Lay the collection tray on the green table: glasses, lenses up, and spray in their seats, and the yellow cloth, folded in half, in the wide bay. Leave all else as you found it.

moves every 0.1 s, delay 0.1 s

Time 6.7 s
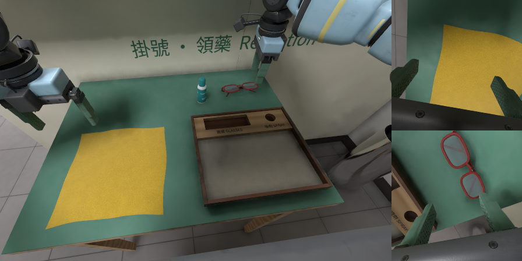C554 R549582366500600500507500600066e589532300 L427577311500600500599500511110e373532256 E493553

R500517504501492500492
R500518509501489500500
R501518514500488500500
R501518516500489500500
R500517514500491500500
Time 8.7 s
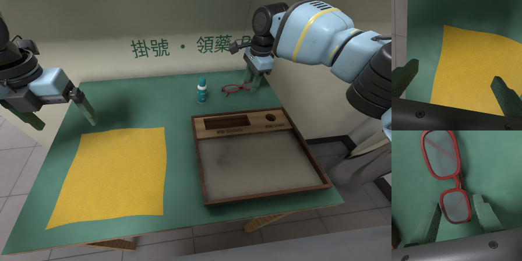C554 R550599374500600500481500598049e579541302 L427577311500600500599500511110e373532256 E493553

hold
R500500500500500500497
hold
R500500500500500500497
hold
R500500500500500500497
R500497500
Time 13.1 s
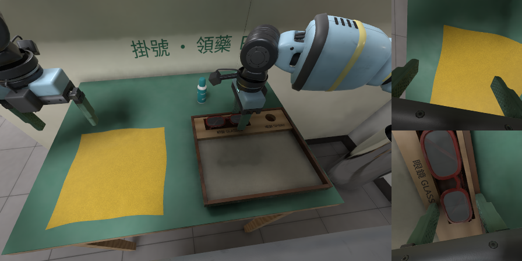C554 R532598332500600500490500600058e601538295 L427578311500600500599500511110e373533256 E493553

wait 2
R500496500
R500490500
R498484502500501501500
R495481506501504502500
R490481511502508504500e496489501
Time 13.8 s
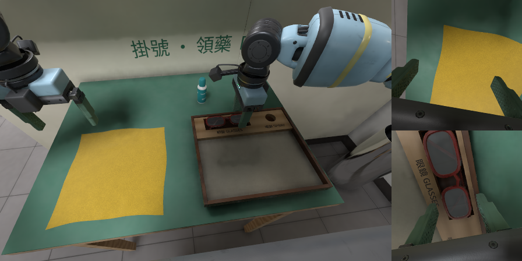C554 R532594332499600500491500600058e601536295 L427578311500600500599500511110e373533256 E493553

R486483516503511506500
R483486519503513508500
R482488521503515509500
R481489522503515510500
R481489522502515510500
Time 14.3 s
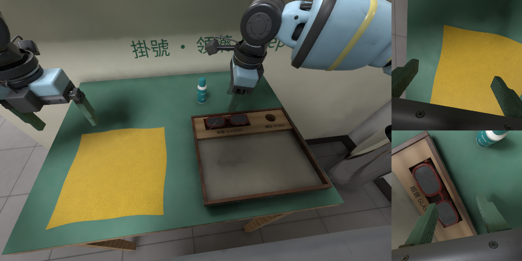C554 R524585341488599506512495599058e597533297 L427578311500600500599500511110e373533256 E493553

R481489522502515510500
R481489522502515510500
R482489520501513510500
R484490518500512509500
R488492514500510507500
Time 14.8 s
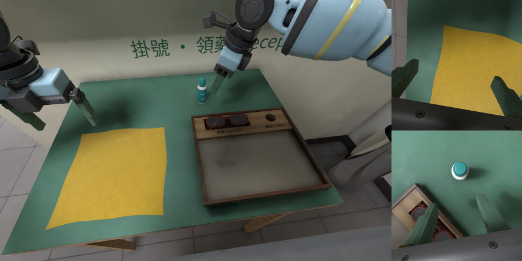C554 R514579353473595515539497592058e592534299 L427578311500600500599500511110e373533256 E493553

R492495509500506505500e496497501
R496498505501503503500
hold
R500500500500500500500
R500500500
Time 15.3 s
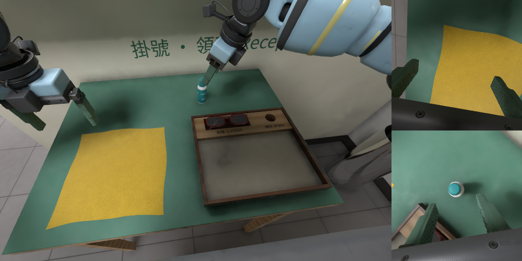C554 R510577357467593518549500587058e590534300 L427578311500600500599500510110e373533256 E493553

hold
R499501500500500500497
R499504501
R497508502500500500497
R494513502
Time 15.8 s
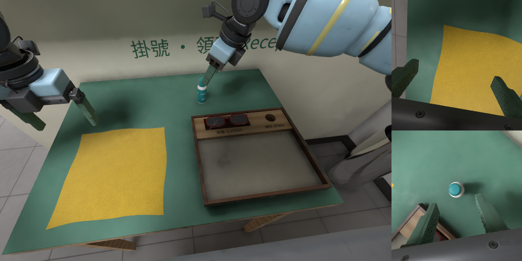C554 R510578358467593518549500587052e589535300 L427578311500600500599500511110e373533256 E493553

R492517503500499500497
R492519503
R493519504500500500497
R493518504
R494517503
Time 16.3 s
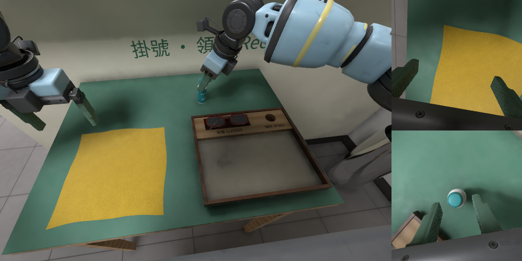C554 R506586359467593518548500588046e586539301 L427578311500600500599500511110e373533256 E493553

R495515503
R496512502
R497508501
R499504501501500500497
hold
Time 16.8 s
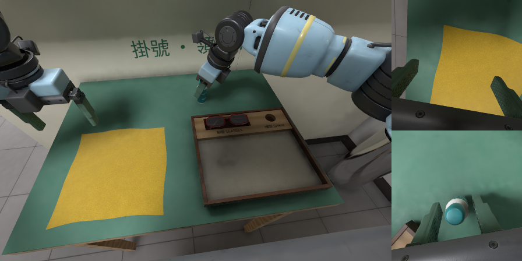C554 R504594360467593518548500588046e583543302 L427578311500600500599500511110e373533256 E493553

hold
hold
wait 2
R500500500500500500497
hold
R500500500500500500497
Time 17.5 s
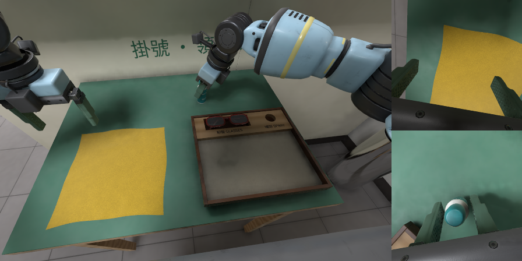C554 R504594360467593518548500588040e583543302 L427578311500600500599500511110e373533256 E493553

hold
R500500500500500500497
hold
R500500500500500500497
hold
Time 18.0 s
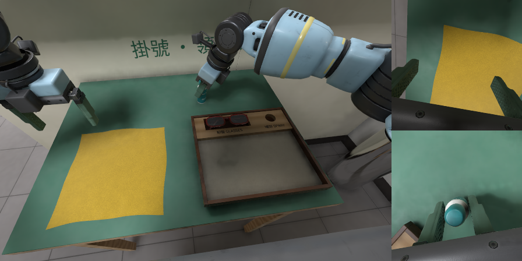C554 R504594360467593518548500588031e583543302 L427578311500600500599500511110e373533256 E493553

R500500500500500500497
hold
R500500500500500500497
hold
R500498500500500500497
R500494500
R500487500500500500497e499490501
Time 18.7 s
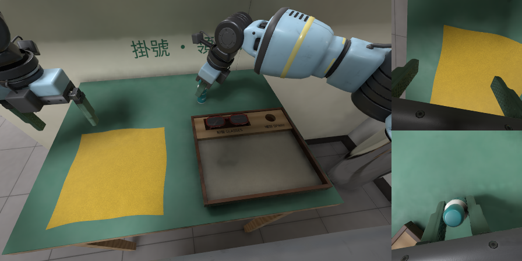C554 R504594360467593518548500588029e583543302 L427578311500600500599500511110e373533256 E493553

R500479500
R503473499
R509472496
R519479491
R530488486
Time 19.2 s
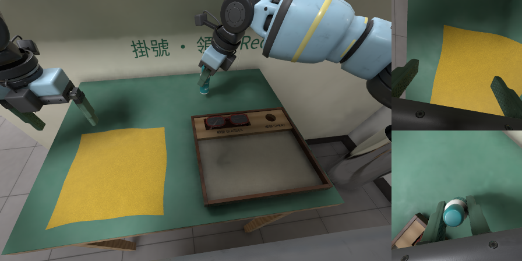C554 R507581359467593518548500588029e585537301 L427578311500600500599500511110e373532256 E493553

R539494482e542498485
R544499479e545498481
R546501478e546500477
R547502478e545502474
R548502477499500500500e542504472
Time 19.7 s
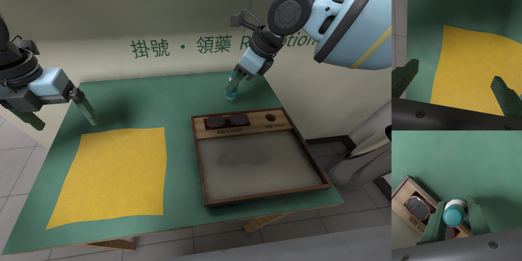C554 R529579349467593519548499588029e606535293 L427577311500600500599500511110e373532256 E493553

R547501478e539504470
R544502479e534502470
R540506481
R531507486
R522510490
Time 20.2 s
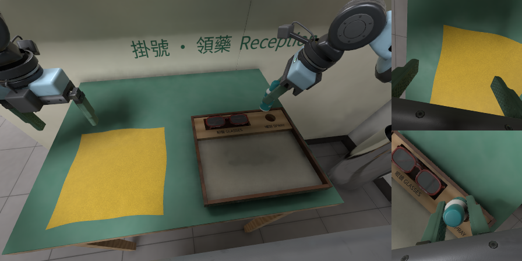C554 R552581338467593518549500587029e626538276 L427578311500600500599500511110e373533256 E493553

R512509494
R504507498
R500505500
hold
R500500500
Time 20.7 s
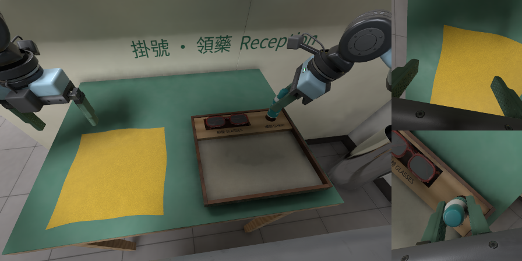C554 R557585336467593518548500588029e631540271 L427578311500600500599500511110e373533256 E493553

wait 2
R500500501
R501501501
R501503501
R501505502
R501506502
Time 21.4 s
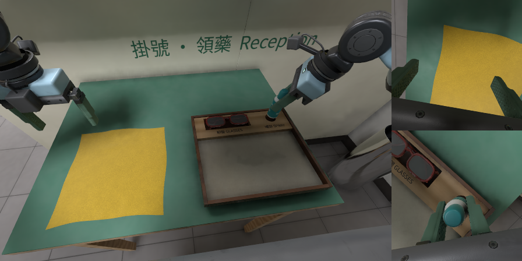C554 R557586336467593518548500588029e631540271 L427578311500600500599500511110e373533256 E493553

R501507501
R500508500
R500508500
R500507500
R500507500
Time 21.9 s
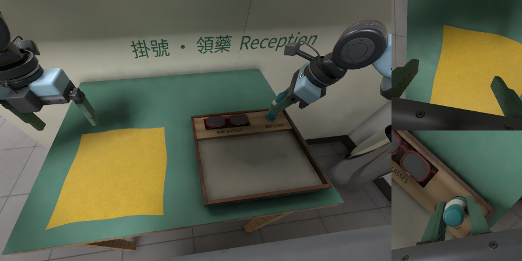C554 R557590337467593518548500588029e631541271 L427578311500600500599500511110e373533256 E493553

R500505500
R500503500
hold
hold
hold
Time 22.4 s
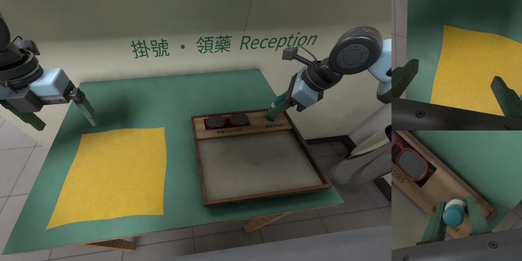C554 R557592337467593518548500588029e631542271 L427578311500600500599500511110e373533256 E493553

R500500500500500500525 L500501499500502500460
L500501498500504500460
L499502497500508500460
R500498499 L499503495500512500460
R499492499 L499504494500515500473
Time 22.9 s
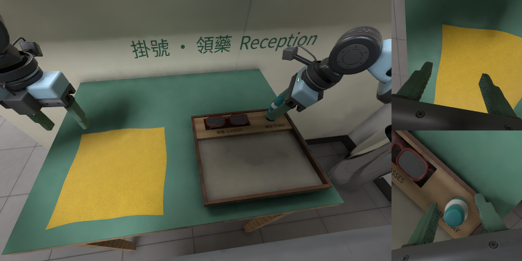C554 R557592337467593518548500588054e631542271 L426578310500600500600500502064e372533256 E493553

R499484500 L499505493500518500500
R496475498500499499500e498490503 L499505492500518500500
R492466497500498499500e496486505 L498505492500518500500
R487459494500498498500e493484508 L498504492500518500500
R483455493500497497500e489481511 L499504493500518500500e496499494
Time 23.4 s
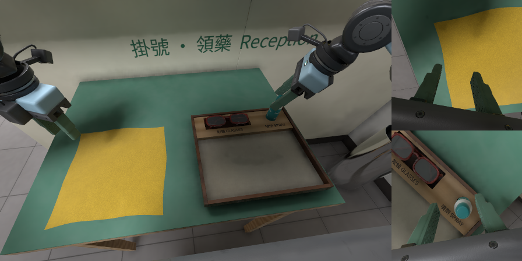C554 R555578335468593518547500588054e630538272 L426580306500600500595500469045e370535253 E493553

R481456492500496497500e486481514 L499505492500518500500
R479457492500496497500e483478514 L498504493500518500500
R474465489500495496500 L499506492500518500500
R468473486500494495497 L499505492500519500500
R462485483499493495500 L498504492500518500500
